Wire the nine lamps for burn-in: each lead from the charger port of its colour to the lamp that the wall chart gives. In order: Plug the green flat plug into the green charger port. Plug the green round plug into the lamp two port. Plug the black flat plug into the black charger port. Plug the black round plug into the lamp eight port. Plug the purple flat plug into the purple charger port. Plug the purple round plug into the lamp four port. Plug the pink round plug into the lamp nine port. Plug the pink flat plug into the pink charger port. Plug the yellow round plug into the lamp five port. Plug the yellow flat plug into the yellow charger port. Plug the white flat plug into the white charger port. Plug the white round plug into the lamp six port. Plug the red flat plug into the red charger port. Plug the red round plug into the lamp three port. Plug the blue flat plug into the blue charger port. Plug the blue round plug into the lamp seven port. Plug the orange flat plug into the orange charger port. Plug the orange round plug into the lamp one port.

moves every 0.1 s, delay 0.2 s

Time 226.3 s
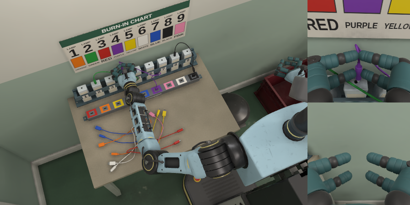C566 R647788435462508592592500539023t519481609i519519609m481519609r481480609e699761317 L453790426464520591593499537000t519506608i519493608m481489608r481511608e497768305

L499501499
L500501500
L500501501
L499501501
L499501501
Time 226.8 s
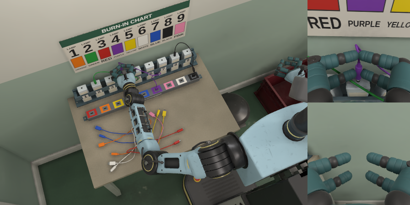C566 R647788435462508592592500539023t519481609i519519609m481519609r481480609e699761317 L452791426464519591593498537000t519506608i519493608m481489608r481511608e497768304

L499501501501500500500
L500501501502500501500
L501500499506500503500
L501500497510500504500
L502501495514500505500
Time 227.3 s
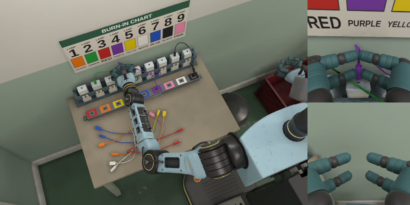C566 R647788435462508592592500539023t519481609i519519609m481519609r481480609e699761318 L452791426464518591593499537000t519506608i519493608m481489607r481510607e498768305

L502501494515500506500
L502502495512500505500
hold
hold
L500502499
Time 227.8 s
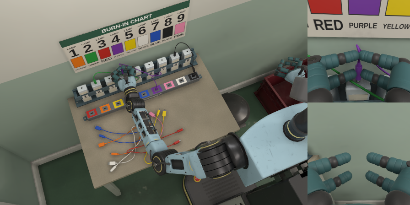C566 R648788435462508592592500539023t519481609i519519609m481519609r481480609e699761317 L452790425464501593593499536000t519506608i519493608m481489607r481510607e506775307

hold
hold
hold
L500503500
L500504500t500493495i500510492m500510493r500490493e507503504
L500506500t500492494i500511491m500512492r500488492e507503505
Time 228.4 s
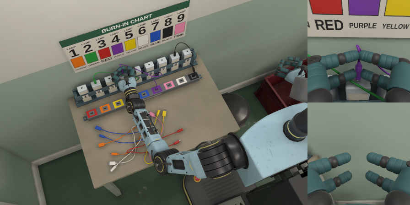C566 R648788435462508592592500539023t519481609i519519609m481519609r481480609e699761318 L453790424464499593593499536000t519506608i519493608m481489607r481510607e508775307

L500508500i500511491e507503505
L500510500i500511491e505502504
L499510500e504501504
Le504501503
Lm500512491
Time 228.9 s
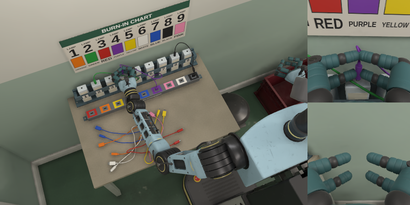C566 R648788434462508592592500539023t519481609i519519609m481519609r481480609e699761318 L453791424464499593593499536000t519506608i519494607m481489607r481510607e509776308

hold
L499505500
hold
hold
L500502500t500494496i500509493m500510493r500490493
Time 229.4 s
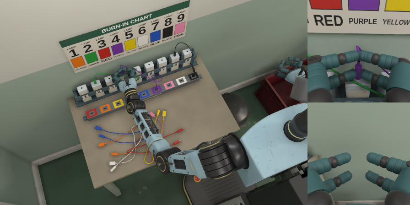C566 R648788434462508592592500539023t519481609i519519609m481519609r481480609e699761318 L453792424464499593593499536000t519506608i519494607m481489607r481510607e510776309

L501500499t500502498i500501497m500503497r500497497
L502500498t500510501i500491501m500495501r500506501
L502500496t500513502i500487502m500492502r500509502
L503499492t500512502i500487502m500492502r500510502
L505497488t500506501i500493501m500494501r500506501
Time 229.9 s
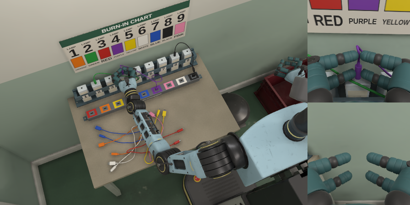C566 R647788435462508592592500539023t519481609i519519609m481519609r481480609e699761318 L453792424464500593593499536005t519512608i519490607m481487608r481512608e510776308

L507492481t500501500
L510489474m500499500
L515486462500501500500m500501500
L521486450500501499500
L526490440499502499500r500499500
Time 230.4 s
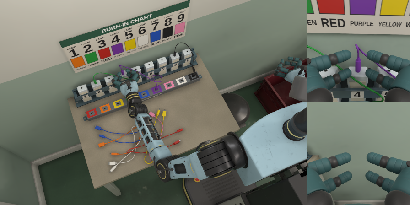C566 R647788435462508592592500539023t519481609i519519609m481519609r481480609e699761318 L455790418463500593593499537022t519519609i519481609m481480609r481520609e511778301

L528494435499501499500
L530498434498501500500
L531500434498500500500
L531501434497499500500
L531502436496498500500
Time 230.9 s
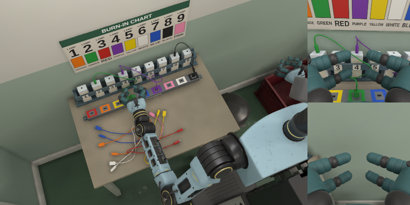C566 R647788435461508592592500539023t519481609i519519609m481519609r481480609e699761318 L466787393465503594594498535022t519519609i519481609m481481609r481519609e516777275

L527501442496497500500
L523501451
L517500463498498500500
L512500475
L506500486
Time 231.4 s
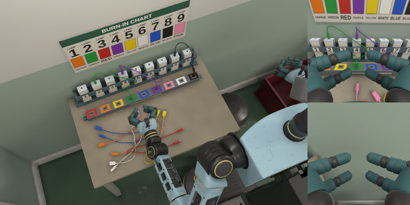C566 R648788434462508592592500539023t519481609i519519609m481519609r481480609e699761318 L478788369462508592593500538022t519519609i519481609m481481609r481519609e530769253

hold
hold
hold
hold
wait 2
L500501501
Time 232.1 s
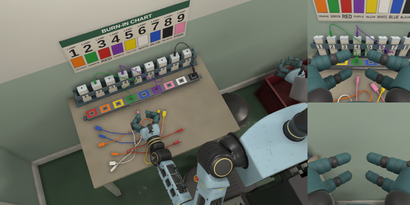C566 R648788435462508592592500539023t519481609i519519609m481519609r481480609e699761318 L480788364462509592592500539022t519519609i519481609m481481609r481519609e536765248

hold
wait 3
B500504500
B500511500
L499501499 B500519500
B500527499
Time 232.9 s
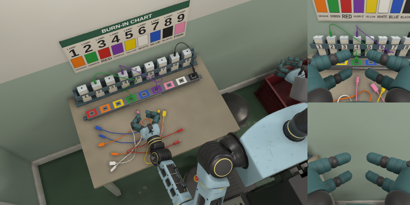C566 R647788434462508592592500539023t519481609i519519609m481519609r481480609e698761317 L480788365462509592592500539022t519519609i519481609m481481609r481519609e535766248

B499535499
B499541499
L499500499 B499547499
B499553499
B499559499
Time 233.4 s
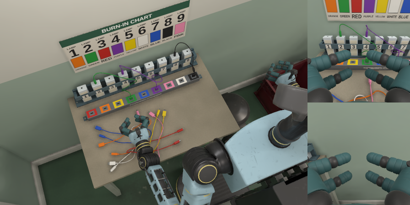C566 R634788428462508592592500538023t519481609i519519609m481519609r481480609e684761311 L466788359462509592592500538022t519519609i519481609m481481609r481519609e521766242

B499563499
B499567499
B499569499
B500570499
B499571499
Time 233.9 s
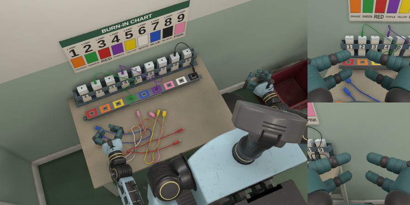C566 R605788416462508592592500538023t519481609i519519609m481519609r481480609e656761298 L437788347462509592592500538022t519519609i519481609m481481609r481519609e492766230

B499571499
B499570498
B499568498
B499565499
B499561499
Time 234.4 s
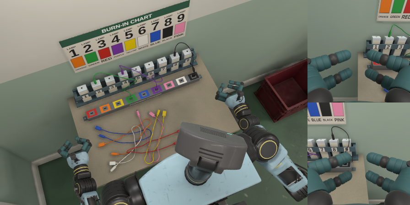C566 R571788401463508592593500538023t519481609i519519609m481519609r481480609e621761283 L403788333463509592593500538022t519519609i519481609m481481609r481519609e458766216

B500557499
B500551499
B499545500
B499538499
B499531499
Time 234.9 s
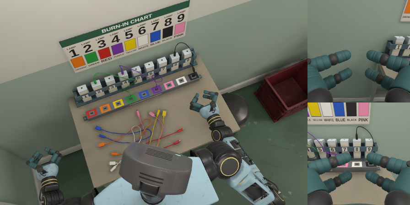C566 R543788388463508593593500537023t519481609i519519609m481519609r481480609e592761271 L374788321463509592593500537022t519519609i519481609m481481609r481519609e429766204

B500524500
B500516500
B500508500
hold
hold
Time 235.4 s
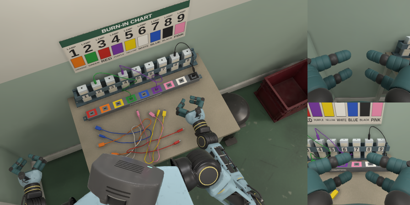C566 R529788382463508593593500537023t519481609i519519609m481519609r481480609e579761265 L360788315463509593593500537022t519519609i519481609m481481609r481519609e415766198

hold
hold
hold
R499498501497500500500 L505499501498503499500
R499498502494499500500 L514497504495505499500
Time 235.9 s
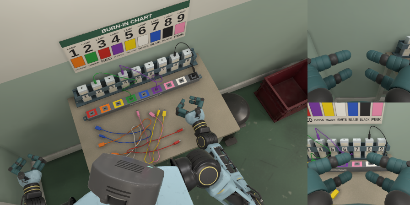C566 R529788382463508593593500537023t519481609i519519609m481519609r481480609e578761264 L360788315463509592593500537022t519519609i519481609m481481609r481519609e414766198

R497497506489497500500 L532499509491509498500
R494498509485495499500 L548502513489512498500
R490501515479492498500 L562506517488514498500
R488505520473489497500 L570509519487515498500
R486511523467484494500 L575511520488516498500
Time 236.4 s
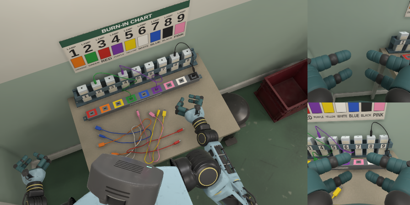C566 R528787384461517590592504539023t519481609i519519609m481519609r481480609e572765263 L369788317471517594596501530022t519519609i519481609m481481609r481519609e409762195

R486516523464479490500 L577512521488516499500e474505514
R488521515464473484500 L577514520488517499500e474510521
R492523505466467479500 L576514519489517500500e474514527
R497525491471462475500 L575515518489518500500e477517532
R502525480477458473500 L575515517490519500500e480521538
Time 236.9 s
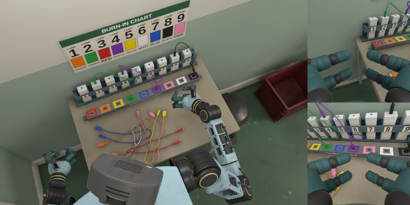C566 R521793392445555563581516557023t519481609i519520609m481519609r481480609e573772285 L399793326490533594600503510022t519519609i519481609m481481609r481519609e401763199

R506526469484456471500 L575516516490520500500
R509526462489454471500 L575516515490521501500
R511526457495453471500 L575517515490522501500
R511526454499452472500 L576517515490524502500
R511526454503451474500 L576518515490525502500
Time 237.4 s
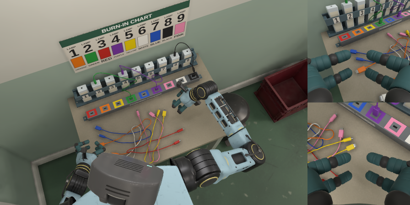C566 R521805383453588511544513589023t519481609i519520609m481519609r481480609e583758310 L430800334512546588599503485022t519519609i519481609m481481609r481519609e397772213

R510526455506451476500 L576518515490526502500e503518564
R508524461507454479500 L575520515490527503500e505514568
R506522467508460483500 L572520514490528503500
R504518477506471488500 L563520512491528504500
R502515484504482493500 L552518510492527504500
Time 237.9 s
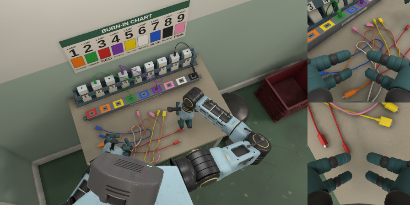C566 R526816366488599495482502598023t519481609i519520609m481519609r481480609e586751315 L461808340536558573589502454022t519519609i519481609m481481609r481519609e399781236

R501510491502491497500 L536515506494522504500
L521511504495516503500
L509506501497510501500
hold
hold
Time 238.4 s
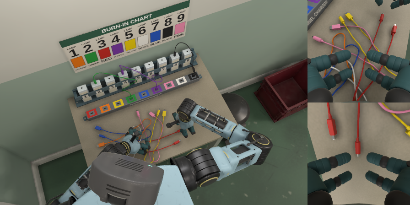C566 R528822360500600500456500590023t519481609i519520609m481519609r481480609e587750314 L482816344553568551569501427022t519519609i519481609m481481609r481519609e402782258

L500500499
hold
hold
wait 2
R498499499 L499499498
hold
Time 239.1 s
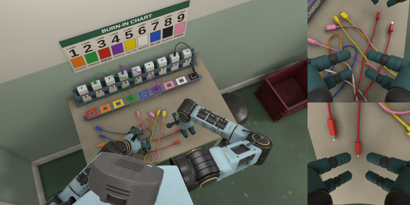C566 R528822360500600500456500590023t519481609i519520609m481519609r481480609e587750314 L483817344555568548565500424022t519519609i519481609m481481609r481519609e401781260

L499499498
hold
hold
R495503497t500501499i500498499m500498499r500502499
R491508494t500505497i500493496m500493496r500507496
R486514492t500502499i500497499m500497499r500503499
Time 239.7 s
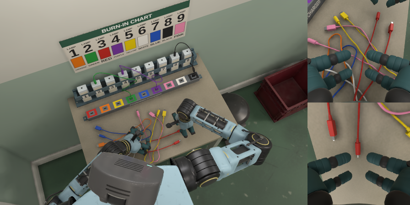C566 R527822360500600500456500590023t519481609i519520609m481519609r481481609e587750314 L482816344555568548565500424022t519519609i519481609m481481609r481519609e401781260

R484520490500499500500t500505497i500492496m500493496r500507496
R485523491t500500501i500499501m500499501r500501501
R487524492t500503499i500495498m500495498r500505498
R491521495t500498502i500504503m500504503r500497503
R495518496t500498502m500504503
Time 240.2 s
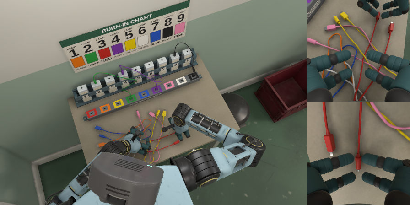C566 R522829357500600499455501589012t519485607i519513606m481513606r481487606e583756313 L482816344555568548565500424022t519519609i519481609m481481609r481519609e401781260

R498512498r500496503
R500508498
hold
Ri500501501r500498501
R500504499
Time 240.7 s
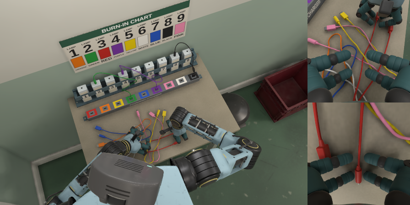C566 R521834356500600500455500589016t519484608i519516608m481516608r481485608e580760312 L482816343555568548565500424022t519519609i519481609m481481609r481519609e401781260

Rt500499502i500501502m500502502r500498502
Ri500502502r500497502
hold
Rt500504501i500496501m500496501r500503501
Rr500504501
Rt500504501i500496501
Rt500504501i500496501m500496501r500504501
R500504499t500504501i500496501m500501501r500499501
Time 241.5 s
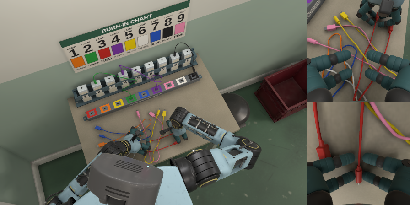C566 R521834356500600500455500589009t519488608i519513608m481513608r481487608e580760312 L482816343555568548565500424022t519519609i519481609m481481609r481519609e401781260

Rt500504501i500496501
Rt500504501i500496501r500498501
Rt500504501i500496501
Rt500504501i500496501
Rt500501500i500499500m500499500r500501500
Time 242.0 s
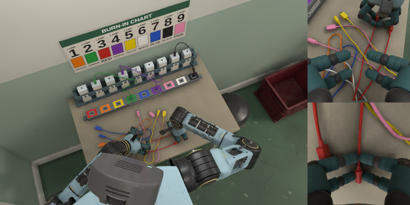C566 R521834356500600500455500589000t519493608i519508608m481512608r481487608e580760312 L482816343555568548565500424022t519519609i519481609m481481609r481519609e401781260

Rt500502498i500496497m500495498r500505498
Rt500504497i500493495m500492496r500508496
R500502499t500505497i500492495m500492496r500508496
R500497499m500493496
R500491499
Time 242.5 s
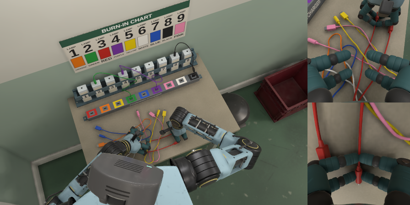C566 R521834356499600500455500589000t519494608i519507608m481511607r481489607e580760312 L482816343555568548565500424022t519519609i519481609m481481609r481519609e401781260

R500483499
R500482499i500492495
R500487498
hold
hold
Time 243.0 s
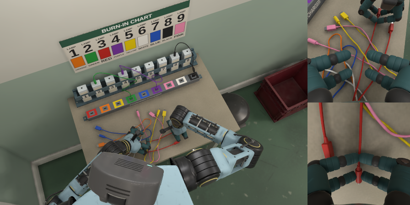C566 R521830356500600500455500589000t519494608i519507608m481511608r481489608e581758313 L482816344555568548565500424022t519519609i519481609m481481609r481519609e401781260

hold
hold
R508498502 Lt500495500i500505500m500505500r500495500
R517496505
R528495509 Lt500495500i500505500m500505500r500495500
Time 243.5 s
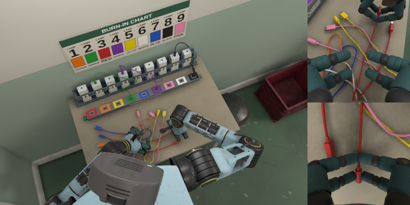C566 R521829356500600500455500589000t519494609i519507608m481511608r481489608e582758313 L482816344555568548565500424022t519519609i519481609m481481609r481519609e401781260

R533494511 Lt500495500i500505500m500505500r500495500
R526495509 L500499499t500495500i500505500m500505500r500495500e493496507
Lt500495500i500505500m500505500r500495500e488493512
R509497503 L502500501t500495500i500505500m500505500r500495500e489492517
R520496506 L513503508t500495500i500505500m500505500r500495500e503495521
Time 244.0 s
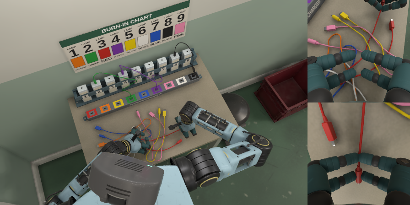C566 R531828360499600500455500589000t519494609i519507608m481511608r481489608e587750313 L483816344555568548565500424006t519510609i519488609m481489609r481511609e401781260

R534494511 L526507517t500496500i500505500m500505500r500495500
R545493515 L540511525t500499499i500501499m500502499r500499499
R549492516 L546514529t500498498i500503498m500503498r500497498
R547492516e511461505 L546516529m500503497
R542491515e507468505 L541517525m500503498
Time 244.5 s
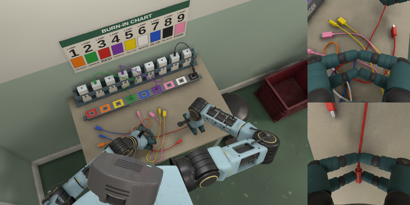C566 R543826364500600500455500589000t519494609i519507609m481511608r481489608e591742313 L491819350555568548565500424000t519506609i519493609m481493610r481507610e404779269

R534492513e505481500 L532517519t500498499
R527493510e503494496 L523517513
R517495505500500499500e502501494 L514515508
R509497501 L507512504
L502509501t500497498i500505497m500505497r500495497
